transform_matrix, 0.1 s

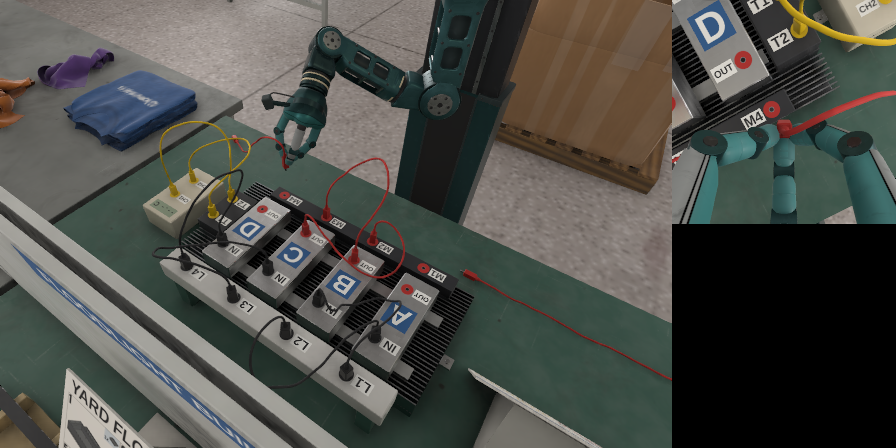R 341 -208 175, 36 -15 -92, -82 -53 -23, 1, tips 0 -13 150, 12 7 150, -1 0 149. Base. Camera 902 279 769, -57 -36 -74, -56 83 3
matrix: 0.454 -0.816 0.358 0.341 -0.834 -0.530 -0.153 -0.208 0.314 -0.229 -0.921 0.175; gripper: 0.001; thumb: 0.000 -0.013 0.150; index: 0.012 0.007 0.150; middle: -0.001 0.000 0.149
base: 0.000 0.000 0.000

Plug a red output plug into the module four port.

matrix: 0.530 -0.734 0.425 0.362 -0.753 -0.638 -0.161 -0.201 0.389 -0.235 -0.891 0.149; gripper: 0.024; thumb: 0.001 0.013 0.132; index: -0.018 -0.016 0.121; middle: 0.020 -0.013 0.130
